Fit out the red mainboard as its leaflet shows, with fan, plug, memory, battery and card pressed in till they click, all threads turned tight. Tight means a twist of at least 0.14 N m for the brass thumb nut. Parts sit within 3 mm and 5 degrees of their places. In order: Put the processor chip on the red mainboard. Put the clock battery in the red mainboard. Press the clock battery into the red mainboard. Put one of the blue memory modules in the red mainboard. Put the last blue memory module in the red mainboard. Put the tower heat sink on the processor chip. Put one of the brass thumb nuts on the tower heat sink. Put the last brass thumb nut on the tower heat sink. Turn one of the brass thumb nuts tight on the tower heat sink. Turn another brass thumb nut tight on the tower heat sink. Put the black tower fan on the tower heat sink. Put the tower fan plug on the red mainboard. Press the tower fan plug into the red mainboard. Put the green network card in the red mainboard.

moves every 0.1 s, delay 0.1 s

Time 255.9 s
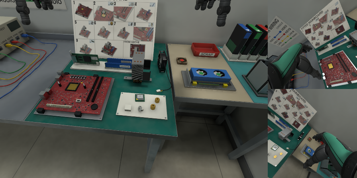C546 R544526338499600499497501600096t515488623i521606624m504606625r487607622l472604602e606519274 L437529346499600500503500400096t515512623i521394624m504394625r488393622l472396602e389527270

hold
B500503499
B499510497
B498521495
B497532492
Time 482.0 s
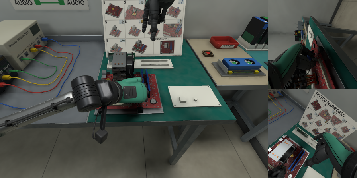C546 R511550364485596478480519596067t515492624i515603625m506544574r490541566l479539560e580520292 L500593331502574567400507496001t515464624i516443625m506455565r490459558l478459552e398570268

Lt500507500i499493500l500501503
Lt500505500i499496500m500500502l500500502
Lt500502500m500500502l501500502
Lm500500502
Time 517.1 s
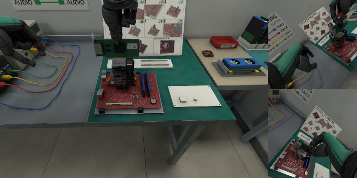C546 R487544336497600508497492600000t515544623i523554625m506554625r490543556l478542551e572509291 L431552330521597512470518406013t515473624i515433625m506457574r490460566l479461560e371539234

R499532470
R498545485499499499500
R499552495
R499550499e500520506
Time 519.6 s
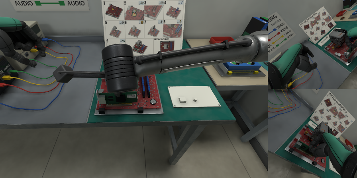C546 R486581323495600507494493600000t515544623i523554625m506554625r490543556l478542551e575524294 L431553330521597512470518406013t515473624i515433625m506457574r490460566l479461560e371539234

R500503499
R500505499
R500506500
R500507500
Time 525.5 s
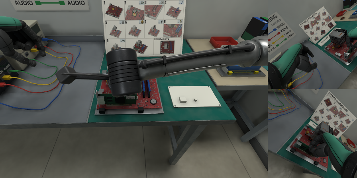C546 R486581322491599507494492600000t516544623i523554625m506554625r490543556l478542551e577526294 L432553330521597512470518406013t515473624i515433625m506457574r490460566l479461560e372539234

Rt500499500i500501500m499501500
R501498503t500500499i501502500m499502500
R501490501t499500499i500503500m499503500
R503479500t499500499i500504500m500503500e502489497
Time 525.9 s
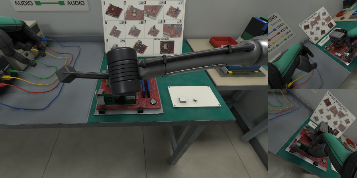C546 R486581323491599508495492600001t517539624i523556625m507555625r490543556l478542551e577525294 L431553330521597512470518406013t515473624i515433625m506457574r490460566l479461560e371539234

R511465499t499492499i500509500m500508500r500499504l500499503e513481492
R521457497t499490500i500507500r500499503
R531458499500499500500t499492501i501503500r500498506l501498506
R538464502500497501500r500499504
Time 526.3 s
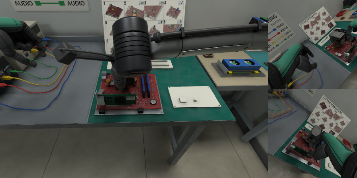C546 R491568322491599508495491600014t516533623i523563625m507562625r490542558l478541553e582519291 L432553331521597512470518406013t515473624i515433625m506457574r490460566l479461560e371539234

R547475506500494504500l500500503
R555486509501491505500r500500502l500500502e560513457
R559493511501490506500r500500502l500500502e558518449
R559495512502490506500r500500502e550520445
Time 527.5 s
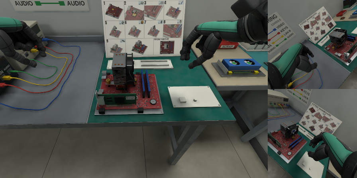C546 R538555331474596509472484595018t515530624i524563625m507564625r490541565l478539559e622529251 L431553330521597512470518406013t515473624i515433625m506457574r490460566l479461560e371539234

hold
hold
hold
hold
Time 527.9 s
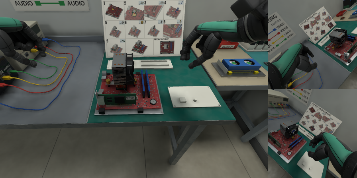C546 R538555331474596508472484595018t515530624i524563625m507564625r490541565l478539559e622529251 L431553330521597512470518406013t515473624i515433625m506457574r490460566l479461560e371539234

hold
hold
hold
hold
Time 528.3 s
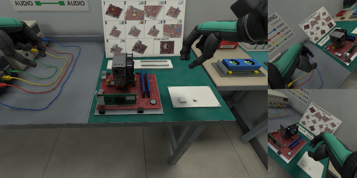C546 R538555331474596508472484595018t515530624i524563625m507564625r490541565l478539559e622529251 L431553330521597512470518406013t515473624i515433625m506457574r490460566l479461560e371539234

done
